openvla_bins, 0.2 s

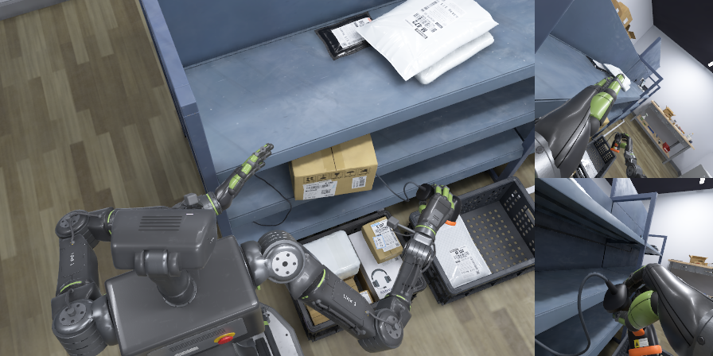R 481 45 1629, 13 -40 91, 60 -70 -39, 29, tips 14 23 124, 20 66 126, 4 68 126, -13 65 122, -28 63 109. L 11 19 1317, 99 12 -7, -14 93 -35, 30, tips 56 -104 74, 27 -144 97, 4 -153 102, -18 -145 97, -40 -123 85. Camera 2211, -5 -46 -89

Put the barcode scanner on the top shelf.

127 121 115 128 128 128 39 128 128 128 128 128 128 128 128 128 128 128 128 128 128 128 127 121 114 128 128 128 79 128 128 128 128 128 128 128 128 128 128 128 128 128 128 128
